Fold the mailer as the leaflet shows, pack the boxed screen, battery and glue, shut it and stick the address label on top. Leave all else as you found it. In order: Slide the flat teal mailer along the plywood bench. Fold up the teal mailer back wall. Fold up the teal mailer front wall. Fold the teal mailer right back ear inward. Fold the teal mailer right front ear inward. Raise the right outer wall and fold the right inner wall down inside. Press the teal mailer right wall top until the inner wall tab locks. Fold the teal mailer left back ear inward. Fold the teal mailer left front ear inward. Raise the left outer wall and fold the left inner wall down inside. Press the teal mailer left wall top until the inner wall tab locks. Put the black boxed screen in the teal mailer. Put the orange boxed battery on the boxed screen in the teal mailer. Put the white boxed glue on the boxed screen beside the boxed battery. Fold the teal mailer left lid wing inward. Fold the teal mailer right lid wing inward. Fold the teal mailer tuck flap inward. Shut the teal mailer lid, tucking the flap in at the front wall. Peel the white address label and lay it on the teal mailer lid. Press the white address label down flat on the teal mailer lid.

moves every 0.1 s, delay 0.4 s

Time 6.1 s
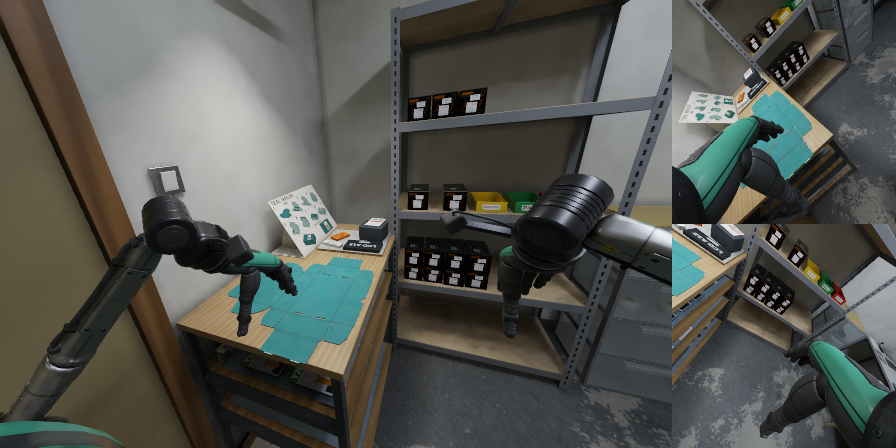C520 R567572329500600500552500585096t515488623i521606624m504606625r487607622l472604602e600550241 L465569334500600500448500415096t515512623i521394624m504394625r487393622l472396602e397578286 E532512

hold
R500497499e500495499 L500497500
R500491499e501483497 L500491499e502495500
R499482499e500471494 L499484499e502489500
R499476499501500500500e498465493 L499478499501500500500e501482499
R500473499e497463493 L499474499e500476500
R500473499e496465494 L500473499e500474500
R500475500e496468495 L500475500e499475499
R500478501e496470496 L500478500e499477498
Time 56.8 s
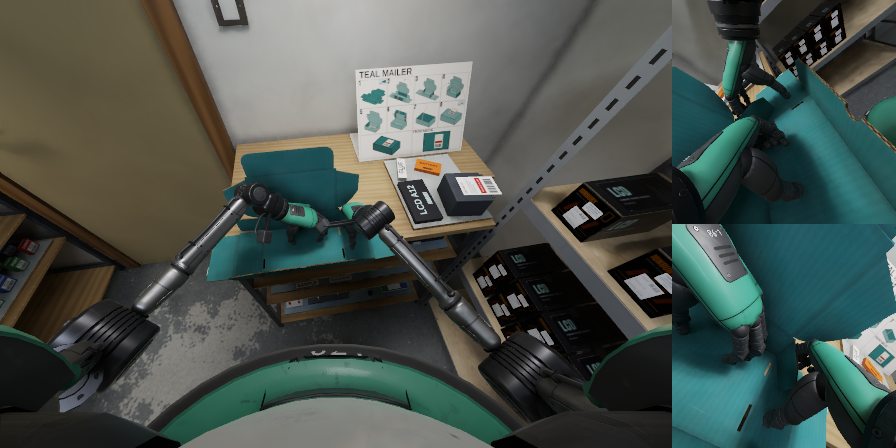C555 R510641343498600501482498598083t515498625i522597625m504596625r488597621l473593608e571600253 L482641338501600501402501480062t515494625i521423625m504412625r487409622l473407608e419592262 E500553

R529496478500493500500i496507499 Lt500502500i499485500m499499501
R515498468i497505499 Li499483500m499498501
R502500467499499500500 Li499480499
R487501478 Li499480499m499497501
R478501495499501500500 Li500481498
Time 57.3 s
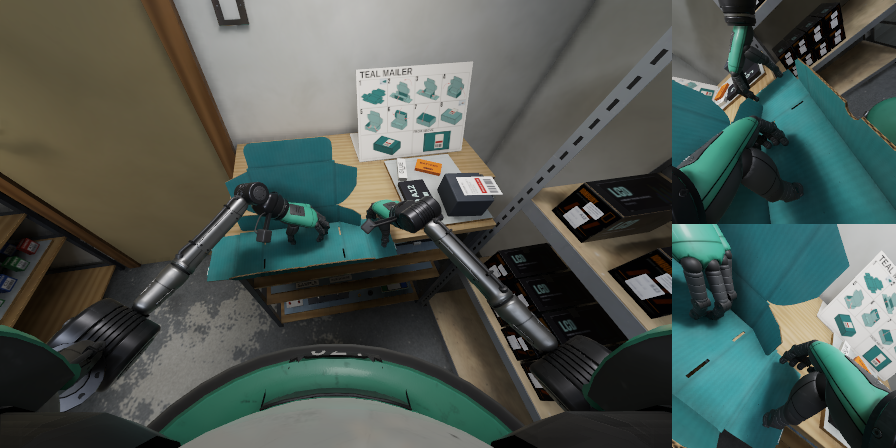C555 R532640343500600501468499595080t515498625i524591627m504596625r488597621l473594607e588595250 L481641338501600500402501480063t515495625i522422625m505411625r487409622l473407608e419592262 E500553

R480502517499506500500 Li500494499m499496501
R486503532500510500500 Li501506501m499494502
R485505535500509500500 Li501509501
R480505531500506500500 Li500508501m499493502
R472505520500504500500 Lt500498500m499492503
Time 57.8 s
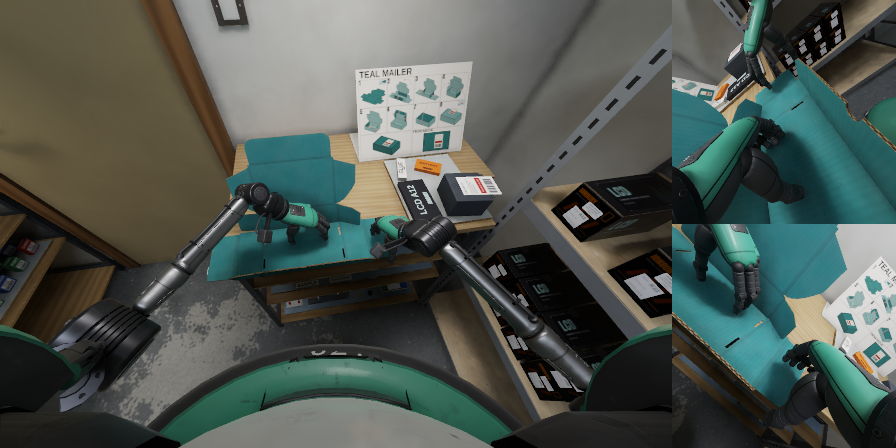C555 R532639330499600500465499594083t515498625i521596626m504596625r488597621l473594607e592594241 L482641339501600501402501480075t515498625i520403625m504412624r487409622l473407608e419592262 E500553

R465505508 Li500505501m498491503
R461508496 Lt500497500i500505501m499490503
R464508492i503500500 Lt500498499i500505500m499488502
R475504494 Li500505500m499487502
R487503497 Lm498487502
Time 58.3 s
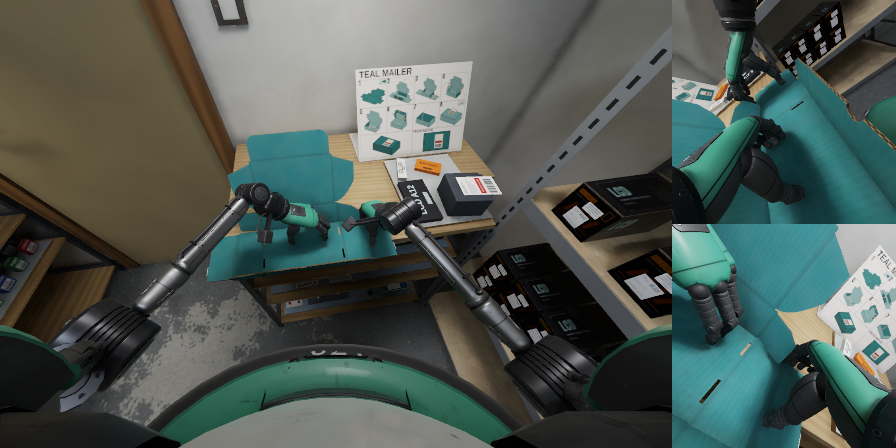C555 R521640345499600501479499598082t515498625i518596626m504596625r488597621l473594607e577598252 L482641339500600501402501480073t515498625i521406625m504413624r487409622l473407608e419592262 E500553

R495501499 Lt499501500
R499501500 Lm498487502
R508500503 Li500502501m498486502
R519499506i502500500 Lt500501501m498485502
R529498509e521495502 Lm498484502
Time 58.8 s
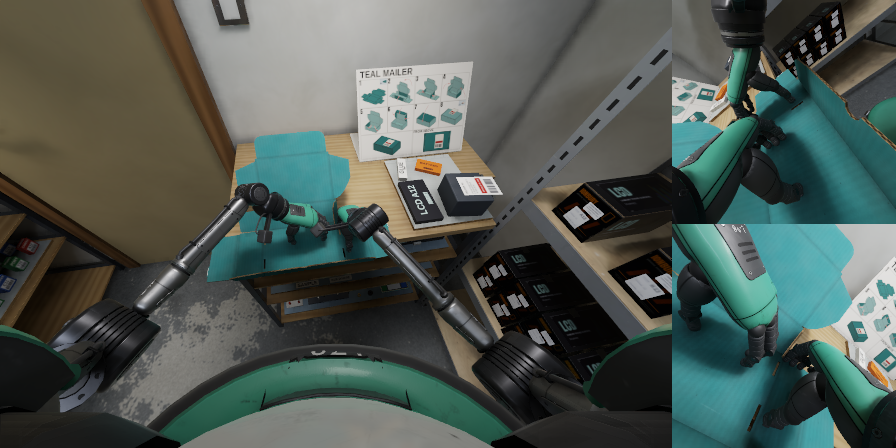C555 R507643342499600501479499598082t515498625i521596626m504596625r488597621l473594607e568600253 L482641339501600501402501480069t515495624i521410625m504412625r487409622l473407608e419592262 E500553

R535497510
R538489509i499500500 Lm498484501
R536484507
R523488505 Li500501500m498484501
hold
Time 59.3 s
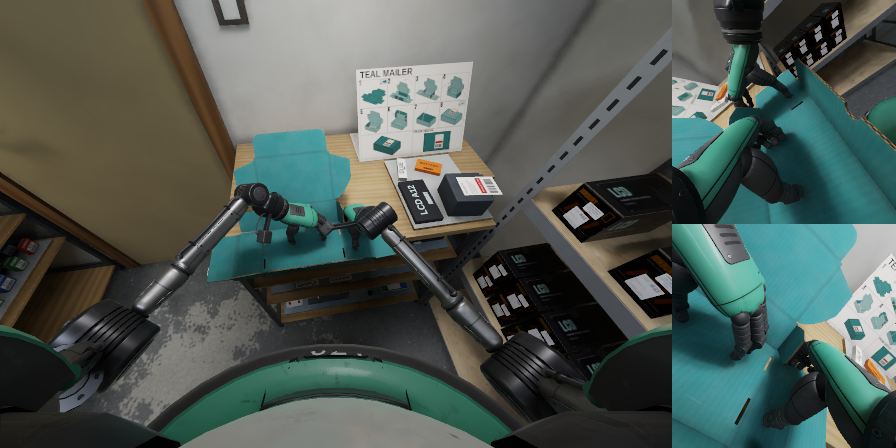C555 R513642343499600500479499598082t515498625i522596625m504596625r488597621l473594607e572600253 L482641339501600501402502480072t515497625i521410626m504412625r487409622l473407608e419592262 E500553

hold
hold
Lt500499499
Lm499489501
R501501502 Li500500499
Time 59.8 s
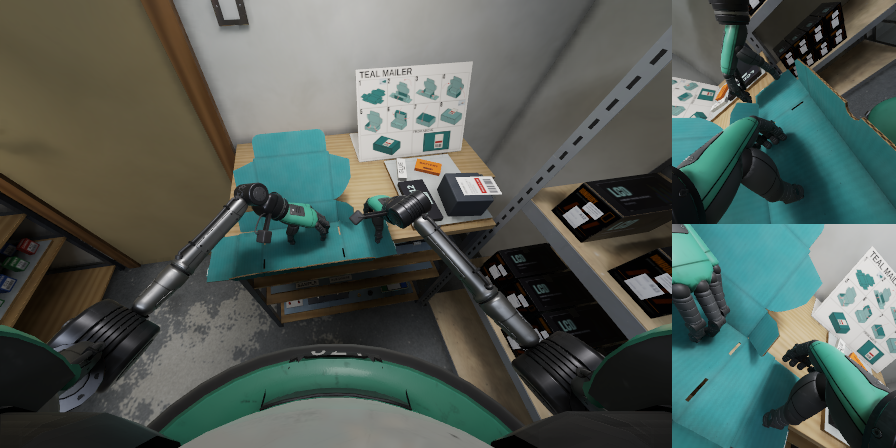C555 R527637346499600501479499598082t515498625i521596625m504596625r488597621l473594607e581597253 L482641339501600501402501480073t515498625i521410626m504408625r487409622l473407608e419592262 E500553

Lt500501500
Lm499490501
Li500499500
Lm499491502
R501500503499500501500 L499509499m499492502
R500491513498499507500 L499505499
R498480524497499514500 L498501498m499493502
R497474530496499518500 L491498494
R498474530496499519500 L484498490m500496500
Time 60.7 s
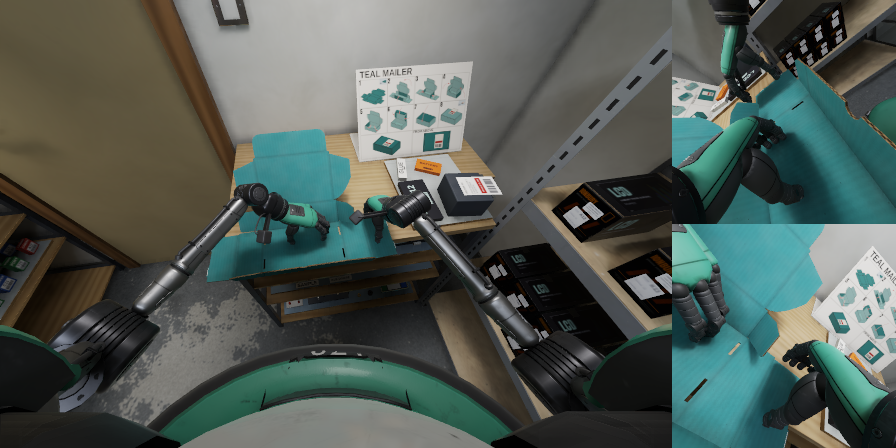C555 R527637346499600500479499598082t515498625i521596625m504596625r488597621l473594607e581597253 L482641339501600502402502480074t515498624i521410625m504407625r487409622l473407608e419592262 E500553

R497474531496499519500 L479499487m501501500
R496475532496500519500 L480502487499501501500m501505499
R495477537496500519500 L487507492500502501500m501507499
R493481541497500518500 L495511497500503501500m501507499
R485485538497500515500 L498511499499502501500m501510499
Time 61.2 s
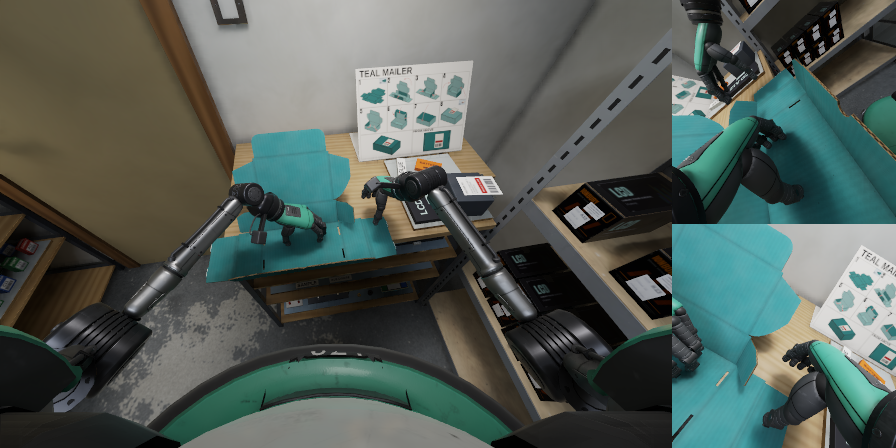C555 R525629355479598495477500597082t515498625i521596625m504596625r488597621l473594607e580594261 L479640336499600500402499480078t515498624i521409625m503400627r487409622l473407608e416591259 E500553

R475490529498501510500e482483527 Lm501511500
R465495510499501505500e489492512 Lm501511500
R462499490e494505497 Lm501510501
R475500475 Li500499501m501509501
R493499469 Lm501508501
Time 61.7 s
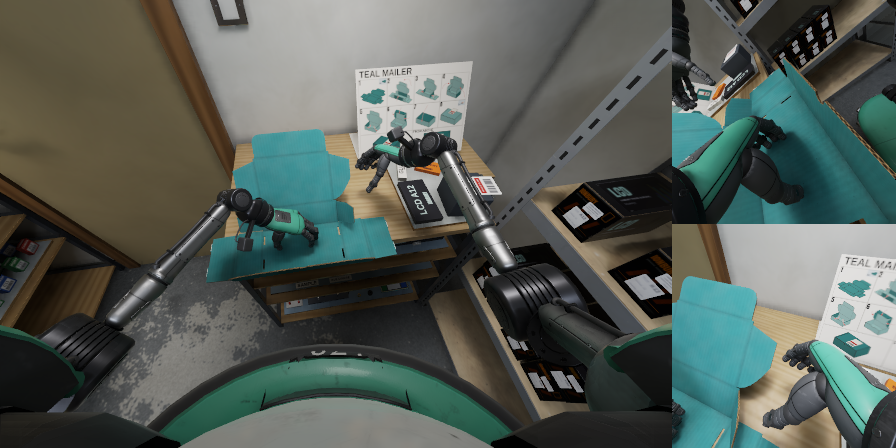C555 R521617374448585488476500597082t515498625i521596625m504596625r488597621l473594607e571586278 L473641333500600501402500482076t515498624i521410625m503402624r487409622l473407608e412591256 E500553

R503499467
R504500467 Lm500507501
R504501469
R505503471 Li500499500
R505505472 Lm500505501
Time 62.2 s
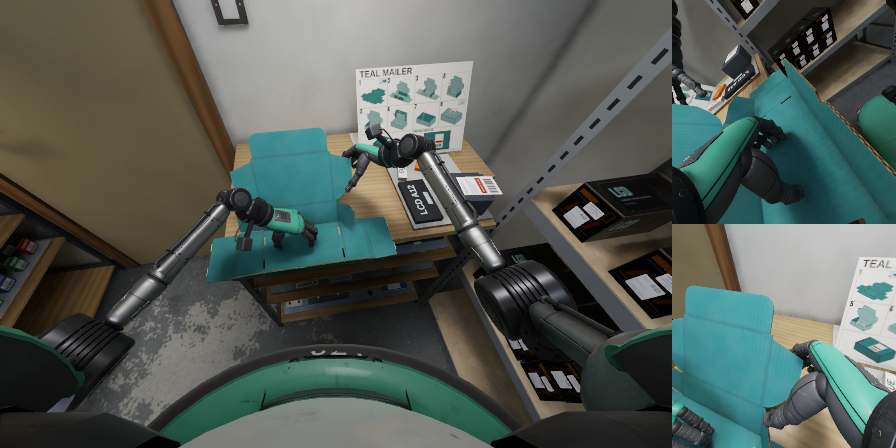C555 R506614370442581487477500597083t515498625i521596625m504596625r488597621l473594607e571588276 L473641333501600501402501483073t515497624i521409626m504409625r487409622l473407608e412591256 E500553

R504505473
R503504477 Lm500504501
R503503484
R501501492
Lm499503501
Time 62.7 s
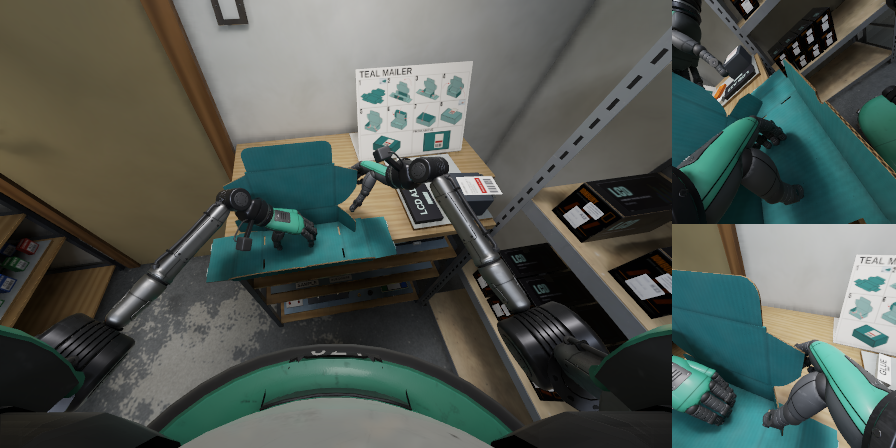C555 R509614354443581487478499597083t515498625i521596625m504596625r488597621l473594607e578594262 L473641333501600501402501483072t515497624i521410626m504411625r487409622l473407608e412591256 E500553

hold
R500501502 Li500498499
R499501506
R499500512 Lm500502502
R498500521 Lm500502502
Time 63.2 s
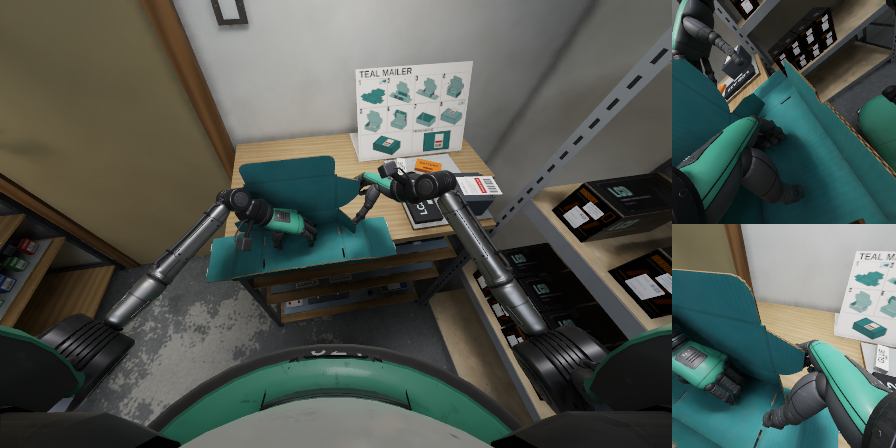C555 R510615346442581487477500597083t515498625i521596625m504596625r488597621l473594607e581596255 L473641333501600501402501483072t515497624i521410626m504411625r487409622l473407608e412591256 E500553

R499501527 Li500501500
R505501529 Lm500501502
R513502527
R525504523 Lm500500502
R533506519
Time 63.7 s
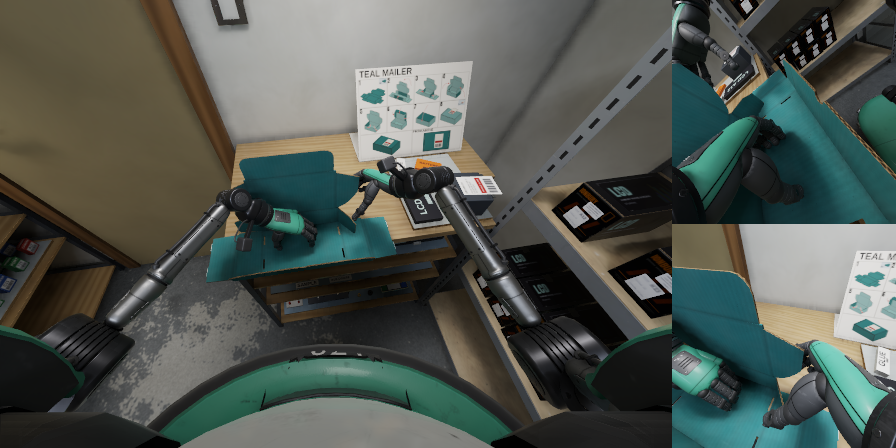C555 R510616351442581487477500597082t515498625i521596625m504596625r488597621l473594607e580595259 L473641333501600501401501483073t515497624i521408625m504411625r487409622l473407608e412591256 E500553

R525505511
Lm499500503
R500500501 Lm499499503
hold
hold
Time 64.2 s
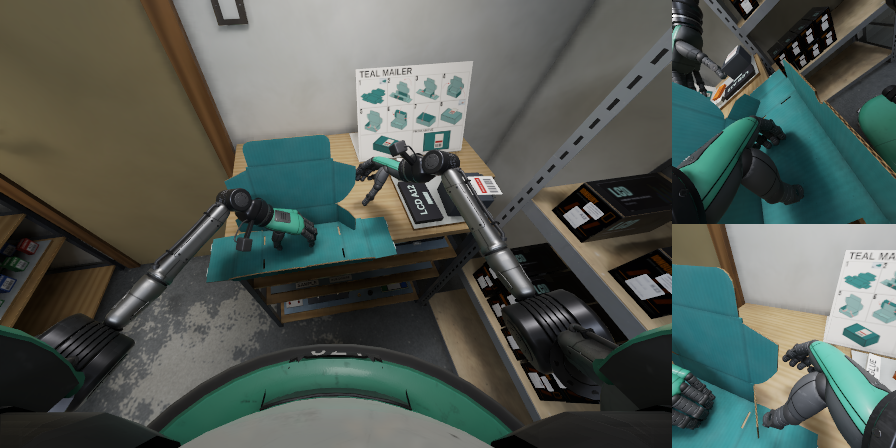C555 R519617363442581486477500597082t515498625i521596625m504596625r488597621l473594607e580591267 L473641333501600501401501483073t515497624i521409625m504411625r487409622l473407608e412591256 E500553

Lm500498502
hold
R499501501
hold
R499500501
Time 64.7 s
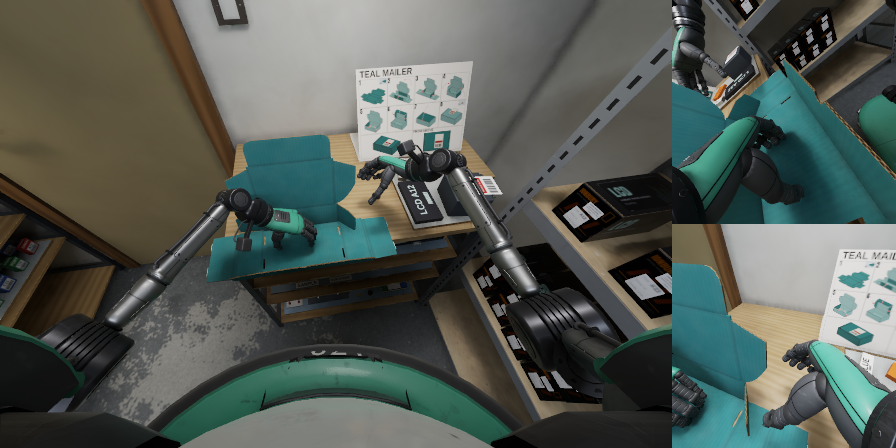C555 R522617364442581487477500597082t515498625i521596625m504596625r488597621l473594607e580590268 L473641333501600501401501483073t515497624i521409625m504410626r487409622l473407608e412591256 E500553

Lm499497501
hold
R501505498502499496500
R503513493506497490500 Lm499497502
R505519490508496485500
R506521488509496483500
R505521489509496483500
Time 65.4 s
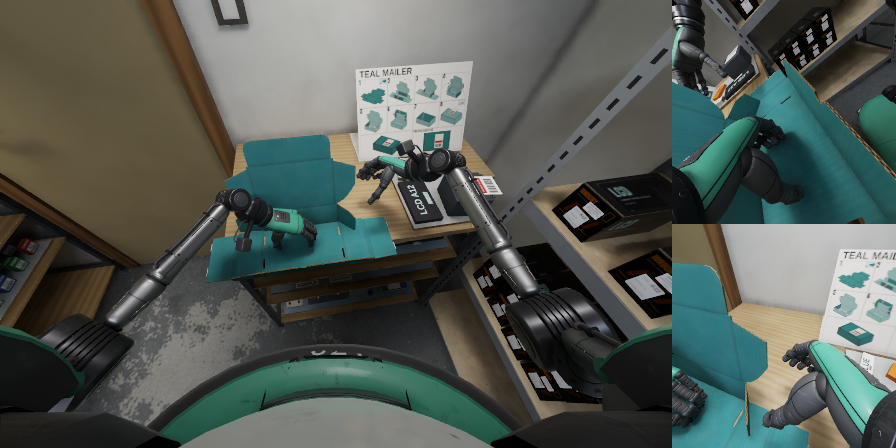C555 R521617364442581487477500597082t515498625i521596625m504596625r488597621l473594607e580590268 L473641333501600501402501483073t515497624i521409625m504410625r487409622l473407608e412591256 E500553

R505522488509495484500
R502521487508496484500
R498523484507497483500
R490522480505499484500
R481520475503501486500 Lm500496502
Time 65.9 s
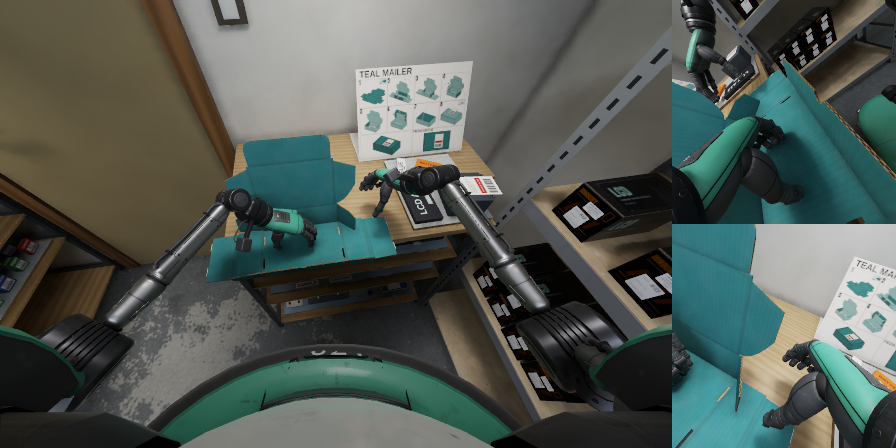C555 R525627359465594496470493595082t515498625i521596625m504596625r488597621l473594607e584592262 L473641333501600501401501483073t515497624i521409625m504410625r487409622l473407608e412591256 E500553

R475515473500504490500 Lm500496503
R472509473498508495500
R471504477496512498500
R469503481494513498500
R467504488495511499500 Lm499496502
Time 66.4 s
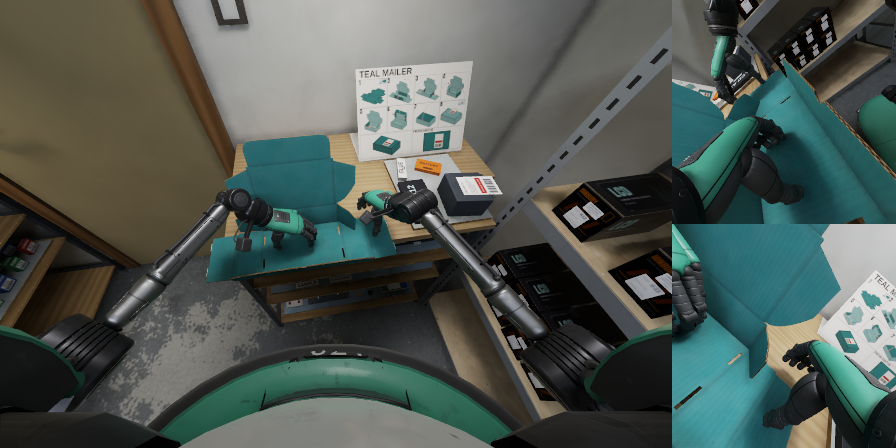C555 R523638349493600507464491593082t515498625i521596625m504596625r488597621l473594607e583596254 L473641333501600501401501483073t515497624i521409625m504410625r487409622l473407608e412591256 E500553

R465506495497505499500e477501510
R468505501e489496519
R474504505e494494522
R483503505e497495516
Re499498508 Lm499495501
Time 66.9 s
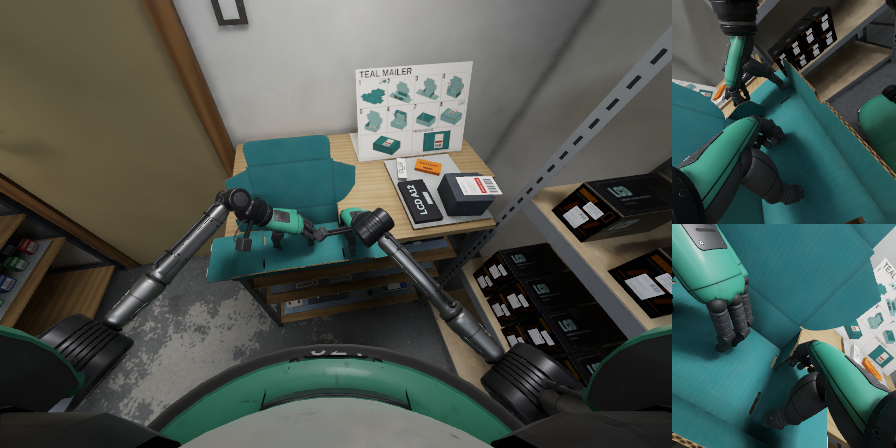C555 R507641337499600501482499598082t515498625i521596625m504596625r488597621l473594607e568601249 L473641333501600502402501483073t515497624i521409625m504410626r487409622l473407608e412591256 E500553

Ri501501500
R500501501
hold
hold
R504500500
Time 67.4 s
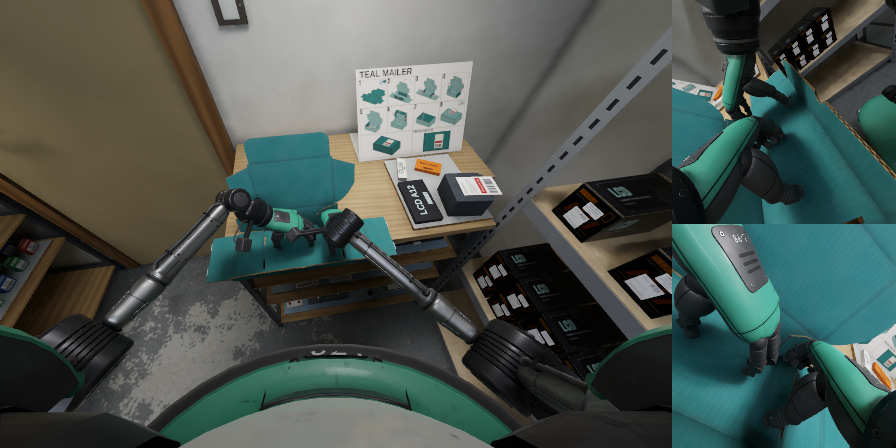C555 R496642338500600500483500599082t515498625i521595626m504596625r488597621l473594607e564599257 L473641333501600501402501483073t515497624i521409625m504410626r487409622l473407608e412591256 E500553

R511500499i500502500
R521499499
R531498500e519500488
R540497503i500501499
R544496506500499500500i500499500
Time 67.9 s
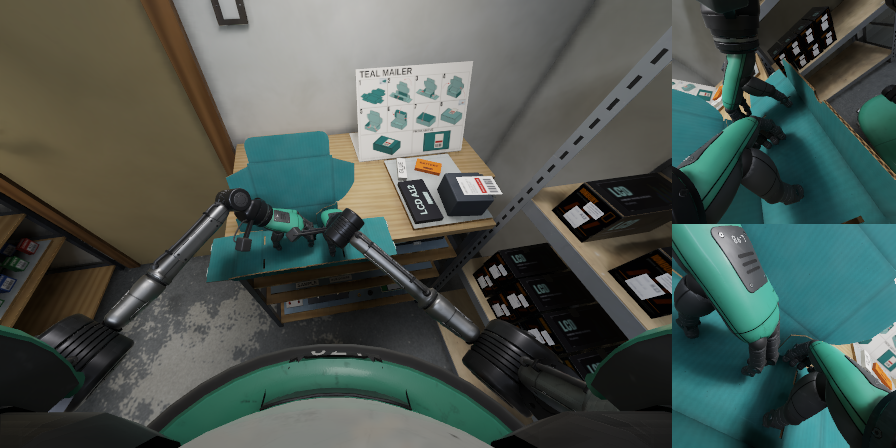C555 R496642338500600500482500598082t515498625i521595626m504596625r488597621l473594607e565599257 L473641333501600501402501483073t515497624i521409625m504409625r487409622l473407608e412591256 E500553

R548496508500495500500i500499500 Lm500496502
R552497510500489500500
R543497508500489500500
R522498505500494500500
R505500502
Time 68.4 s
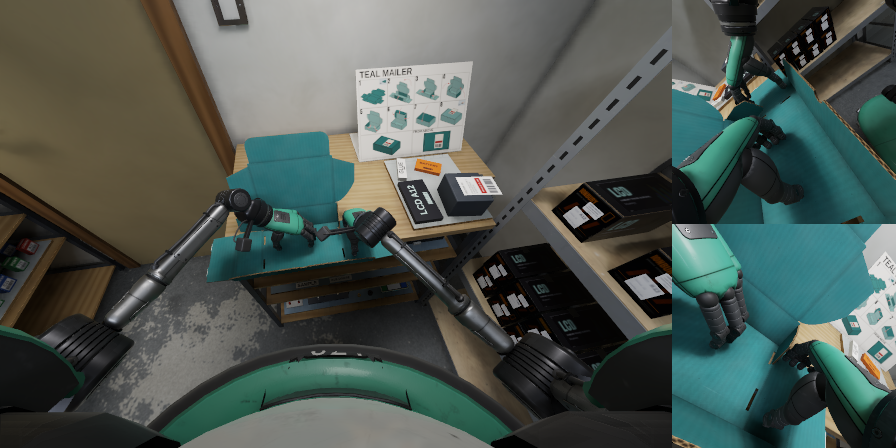C555 R513641338500600500482499598083t515498625i521597625m504596625r488597621l473594607e577599252 L473641333501600501402501483073t515497624i521409625m504409625r487409622l473407608e412591256 E500553

hold
Lm499495502
R499501489 Lm499496503
R498500468
R494500458
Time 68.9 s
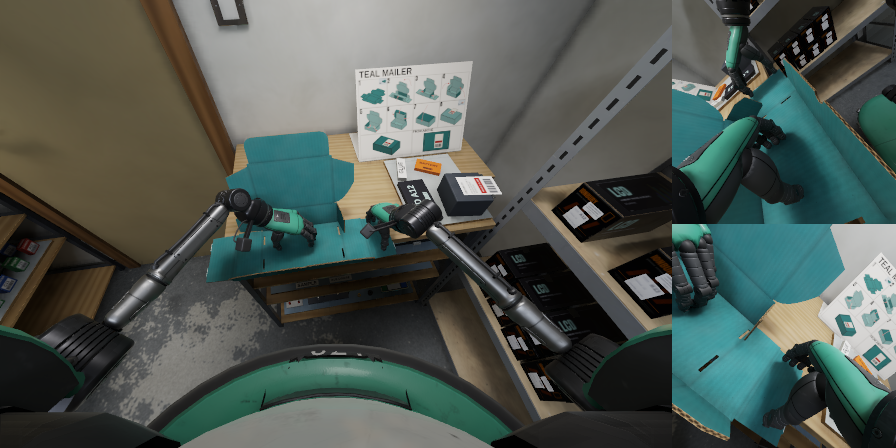C555 R529640341499600501469499595083t515498625i521596626m504596625r488597621l473594607e590593251 L472641333501600501402501483073t515497624i521409625m504410625r487409622l473407608e412591256 E500553

R487500463
R481501477499500500500
R476501493499501500500
R478501510499504500500
R486502527499508500500
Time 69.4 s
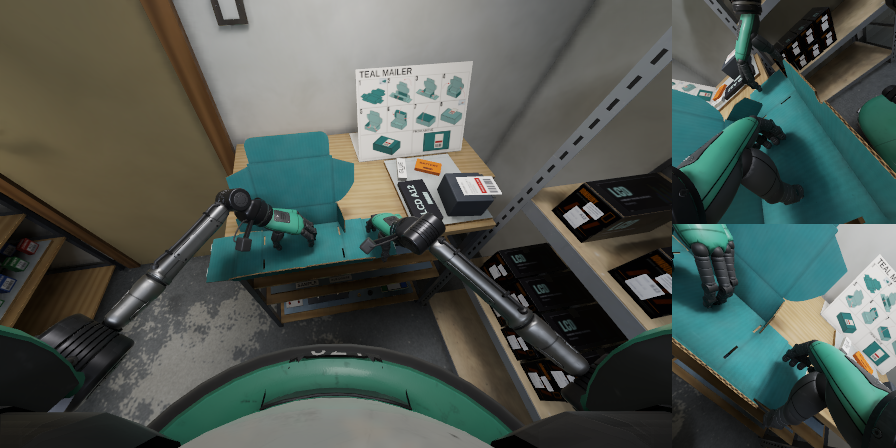C555 R528639330499600501470499595083t515498625i521596626m504596625r488597621l473594607e593593243 L473641333501600501402501483073t515497624i521409625m504410626r487409622l473407608e412591256 E500553

R489503534499509500500 Lm499495501
R486503533500507500500
R478504526500505500500e475503523
R470504516t501501500
R466504506
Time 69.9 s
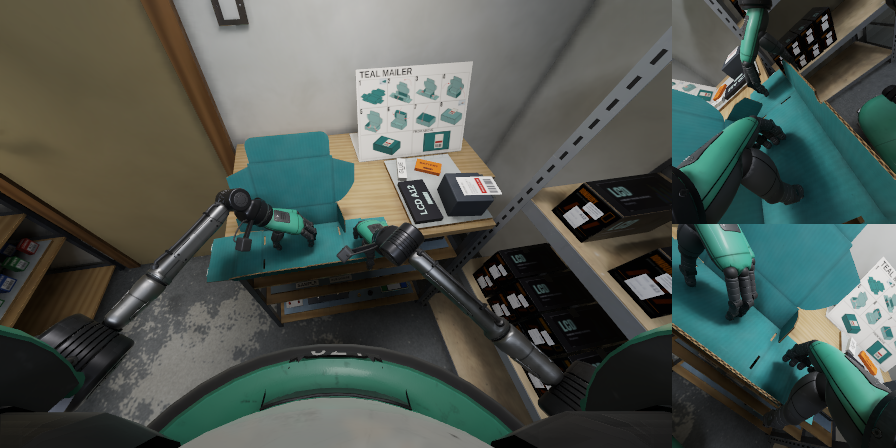C555 R519640328499600500476500597083t515498625i521596626m504596625r488597621l473594607e585598244 L473641333501600502402501483073t515497624i521409625m504409626r487409622l473407608e412591256 E500553

R466505497 Lm499494502
R469505492t501505501i500497501m500498500e483502503
R474503491t502508501i500495501e492499506
R483502492t502506501i500497500e497498506
R492502495
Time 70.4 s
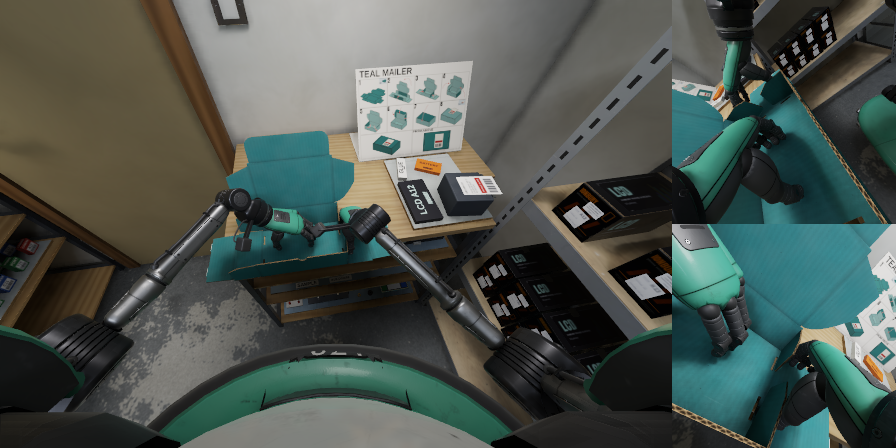C555 R506641339499600500483500599083t514498625i521596626m504596625r488597621l473594607e570599254 L473641333501600501402501483073t515497624i521409625m504409625r487409622l473407608e412591256 E500553

R497501499t501498500i500501500
Rt501496500i500502500m500501500
Rt501495499i500503500
hold
R501500501
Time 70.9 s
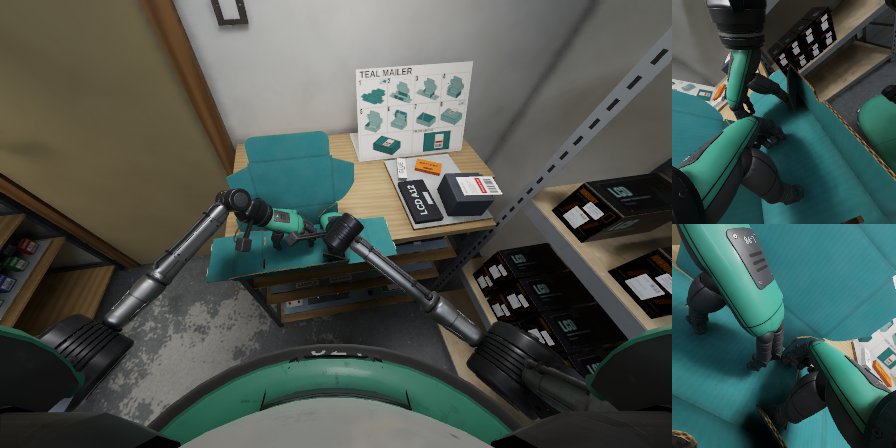C555 R496643335500600500483500599072t514506626i521591626m504594625r488597621l473594607e566600256 L473641333501600501401501483073t515497624i521409625m504409625r487409622l473407608e412591256 E500553

R503500502t500497500
R510500505t500497500
R521500510m500501500e509500497
R529499512
R533498510t501500500 Lm499495502
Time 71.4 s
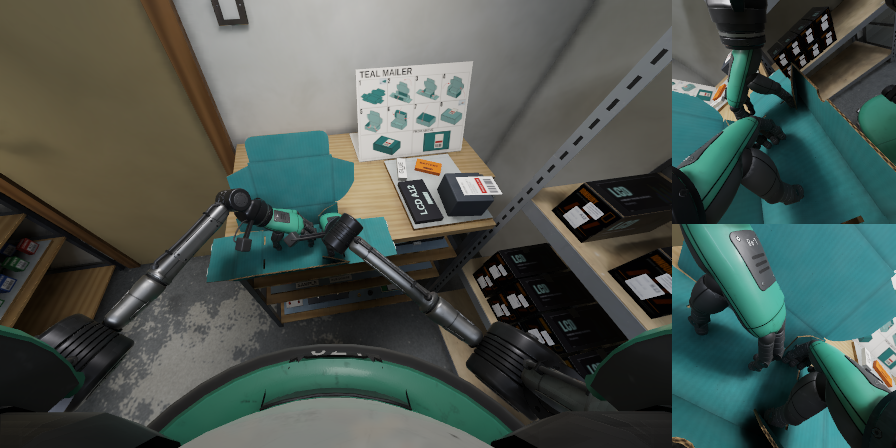C555 R495643335499600500483500599076t515503625i520593626m504595625r488597621l473594607e566600256 L473641333501600501401501483073t515497624i521409625m504409625r487409622l473407608e412591256 E500553

R534493507t500502500i500500499m500499500
R536487505t500498499i501502499m500501500
R529486504
R514493502m500501500
R503499501i500501500
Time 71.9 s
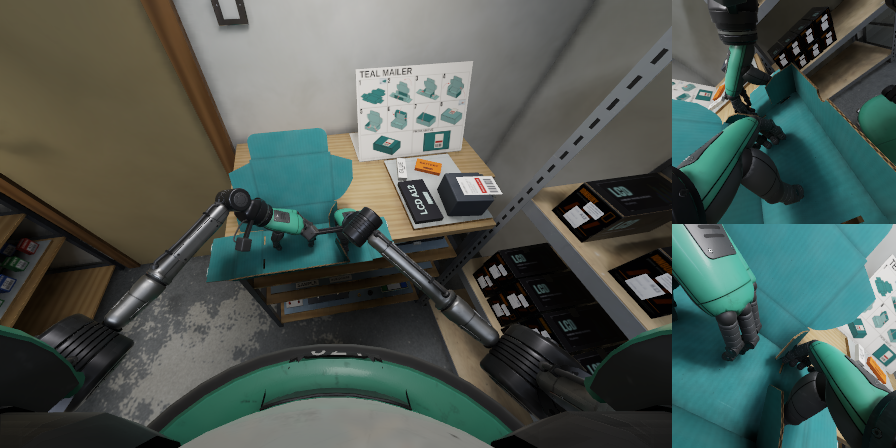C555 R506642339499600500483500599079t515500625i520594626m504596625r488597621l473595607e572599255 L473641333501600501402501483073t515497624i521409625m504409625r487409622l473407608e412591256 E500553

hold
hold
hold
Re495502497 Lm500495503
Re486508490
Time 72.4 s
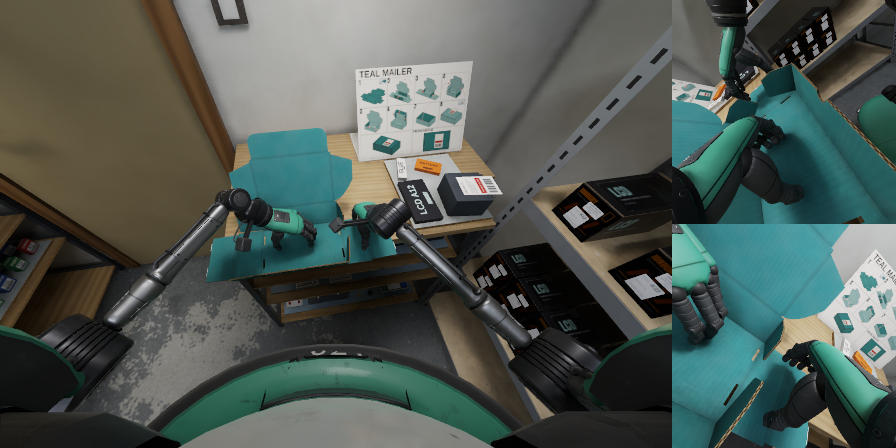C555 R517637340499600500483500599082t515498624i521595625m504596626r488597621l473595607e580597254 L472641333501600501402501483073t515497624i521409625m504409625r487409622l473407608e412591256 E500553

Re478511484
Re474512483 Lm499495502
Re478508486
hold
hold
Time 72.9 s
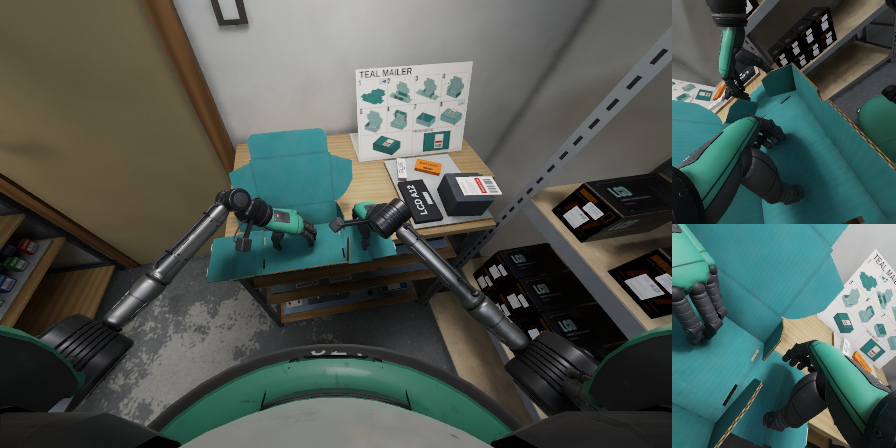C555 R518637340499600500483500599083t515498624i521596625m504596626r488597621l473595607e577598252 L473641333501600501402501483073t515497624i521409625m504409626r487409622l473407608e412591256 E500553

R501501502
hold
Lm499495501
R503501500500497500500
R509500498500490500500
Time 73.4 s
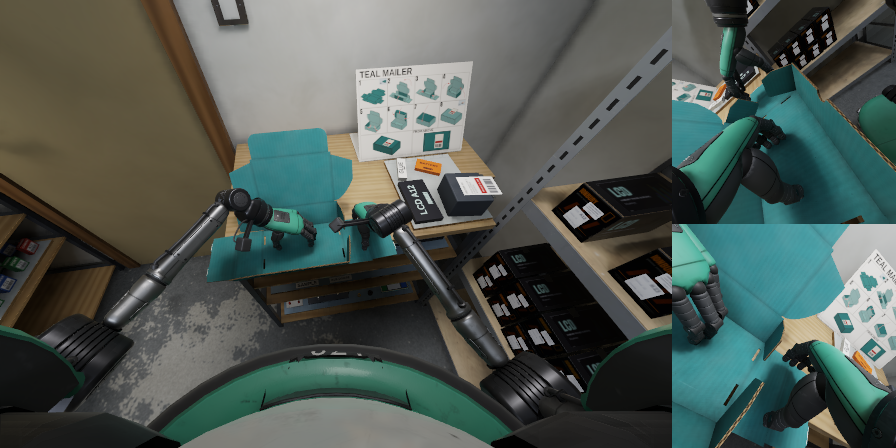C555 R518637340499600500483500599083t515498624i521596625m504596626r488597621l473595607e569602247 L473641333501600502402501483073t515497624i521409625m504409626r487409622l473407608e412591256 E500553

R514500496500484499500
R516499495500482499500
R516500495499482500500
R516500495499482500500
R516500495499482500500
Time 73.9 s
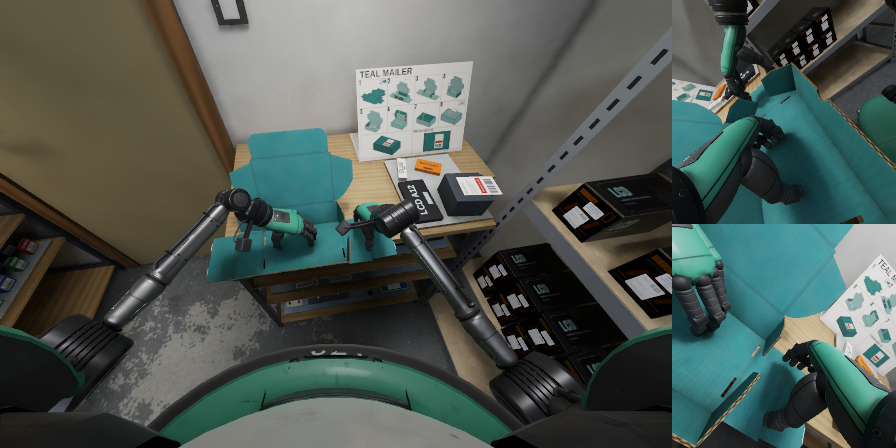C555 R520637339500600500474500596083t515498624i521596625m504596626r488597621l473595607e573601246 L473641333501600501402501483074t515497624i521409625m504409625r487409622l473407608e412591256 E500553

R516500495499482500500
R516500495499483500500
R516500496499483500500
R517502493499484500500
R520506487500487500500
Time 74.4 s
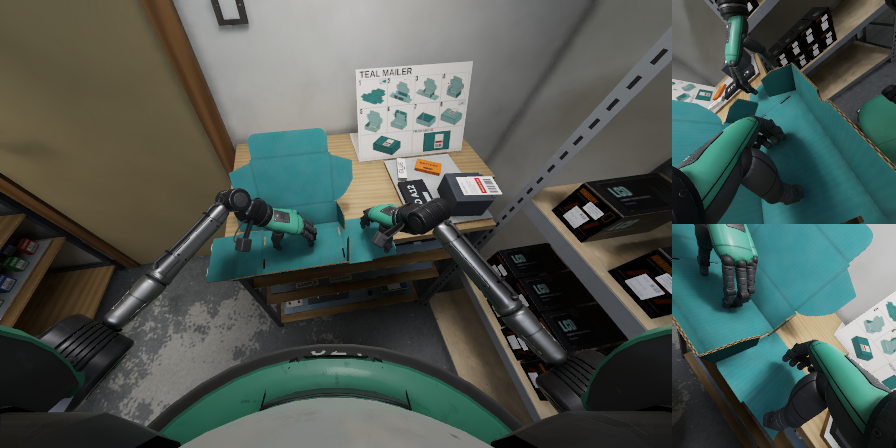C555 R529637336501600499443501582083t515498624i521596625m504596626r488597621l473595607e587596247 L473641333501600501402501483073t515497624i521409625m504409625r487409622l473407608e412591256 E500553

R524512479501490501500
R529517471501494503500
R532520467502497504500e523485461
R532522466502499503500
R532522466502499503500
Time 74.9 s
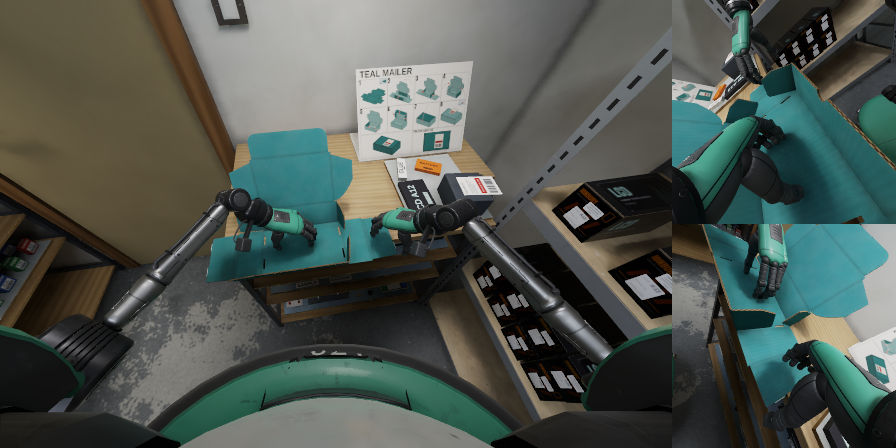C555 R538638330501600499422502563083t515498624i521596625m504596626r488597621l473595607e598590246 L473641333501600501401501483073t515497624i521409625m504409625r487409622l473407608e412591256 E500553

R533527463501498503500m501494501
R530535464501498503500m501484502
R521541473503499506500m501490501 Lm500497502r500499500
R511535483504500506500m500498500
R504520492m500501500
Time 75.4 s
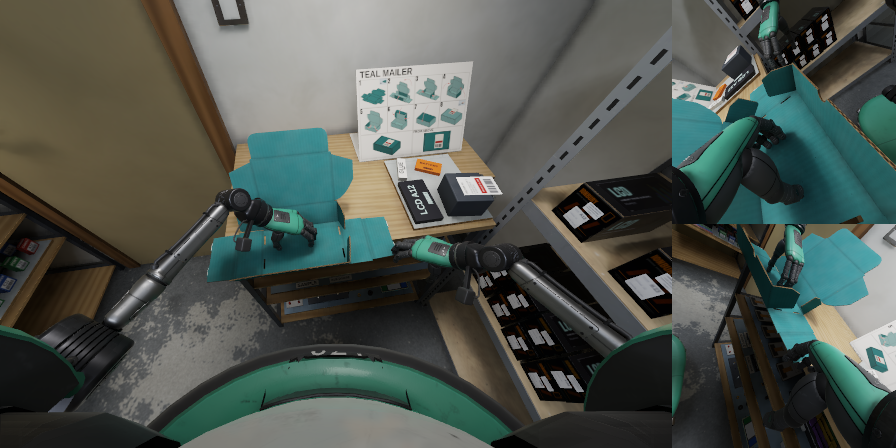C555 R554647314493600506420491559090t515498624i521596625m503611623r488597621l473595607e611580228 L473641333501600502402501483074t515497624i521409625m504408625r487409622l473407608e412591257 E500553

Rm500502500
hold
hold
R500500501500500500500t504501501i500502500
Rt529518501i501514496m500508500r500502500l499502499
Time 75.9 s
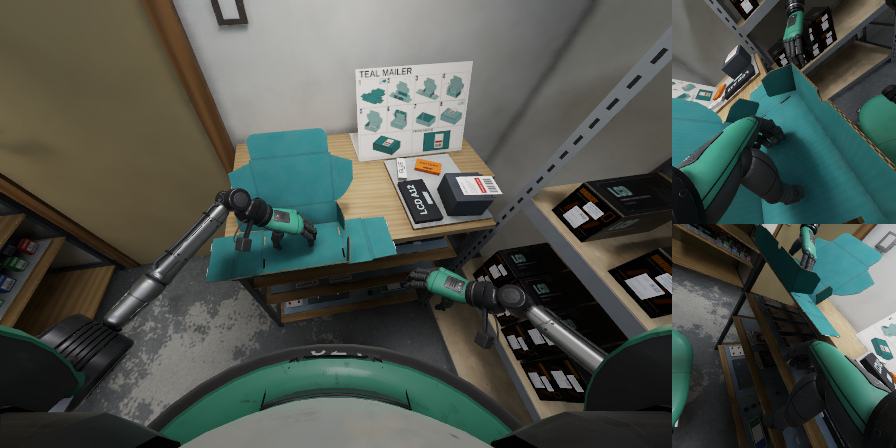C555 R562662302485598510420482557082t515498624i521596625m504595625r488597621l473595607e610578217 L473641333501600501402501483073t515497624i521409625m504409625r487408622l473407608e412591256 E500553

Rt553546489i503528489m500521499r499514497l497507497
Rt554571470i504537479m500543488r497533489l493515491
Rt524582454i504532477m500543483r496540481l490522485
Rt492566458i503520483m500530483r496532481l490524479
Ri502510490l493515486
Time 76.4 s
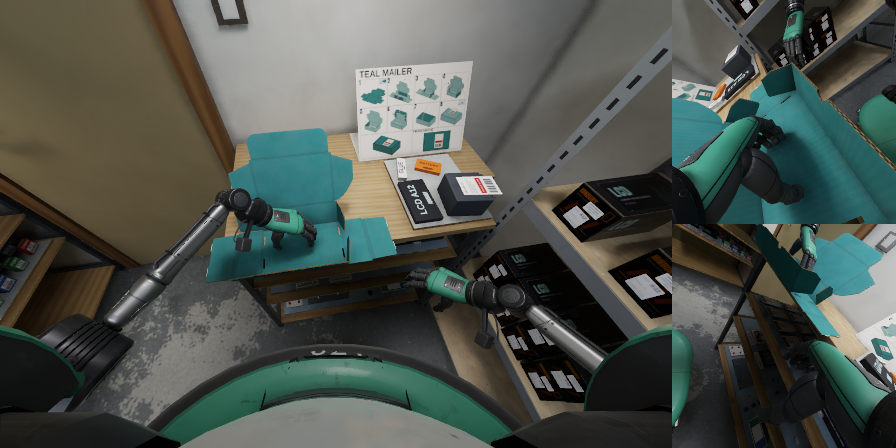C555 R562662302486598510420482557081t531506626i522604624m504600625r488598621l473595607e610578217 L473641333501600501402501483073t515497624i521409625m504409625r487408622l473407608e412591256 E500553

Rt483516491m500508491r499507493
Rt492505498r499503496
R497500505l500501499
R490500513t498501500 Lm499496503
R485500519r500501498
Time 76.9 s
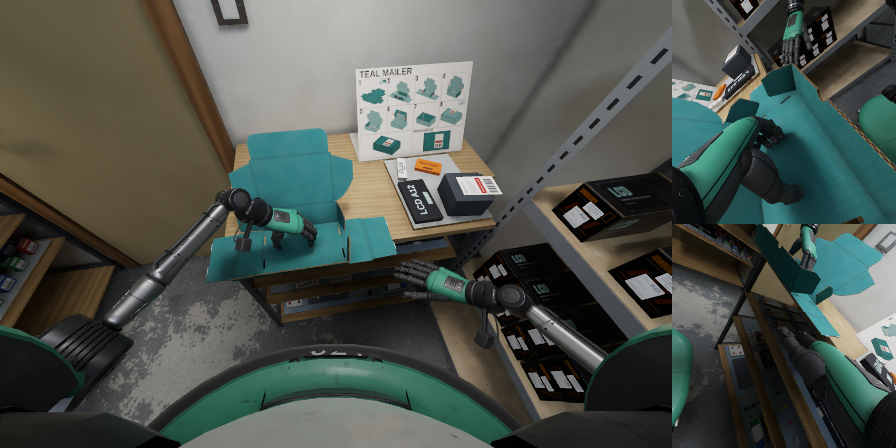C555 R562662302486598510420482557031t564598577i526642599m504647608r483643600l461622587e610578217 L473641333501600501402501483073t515497624i521409625m504409625r487408622l473407608e412591256 E500553

R483499522r500502497l500500499
R488493519500498501500
R496482513501495501500r500503497
R504474509501492502500m500501500l500500499
R505473511501487503500r500503497l500500499
